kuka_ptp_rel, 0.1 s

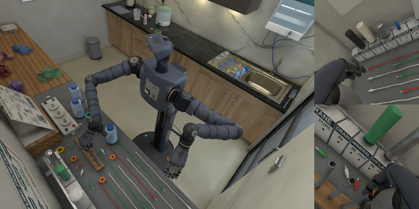R joints 72 27 -92 92 38 -65 71, 599 -55 984, 0 0 -100, 99 11 0, 2, tips 15 35 125, 16 60 126, 6 43 74, -10 40 66, -21 39 60. L joints 108 107 -86 137 74 -84 49, 360 430 1211, 0 0 -100, -94 -34 0, 96, tips 15 12 123, 21 -106 124, 4 -106 125, -13 -107 122, -28 -104 102. Torso joints 827. Base. Camera 743 583 2079, -52 -43 -74, -72 69 11

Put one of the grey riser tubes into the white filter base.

R: GRIP(0.0)
R: SET_thumb({thumb_x 0.5, thumb_y 4.2, thumb_z -1.4})
R: SET_index({index_x 0.7, index_y -4.3, index_z -1.4})
R: SET_middle({middle_x 0.0, middle_y 0.0, middle_z -1.6})
R: SET_ring({ring_x 0.0, ring_y 0.0, ring_z -1.5})
R: SET_little({little_x -0.1, little_y 0.0, little_z -1.0})
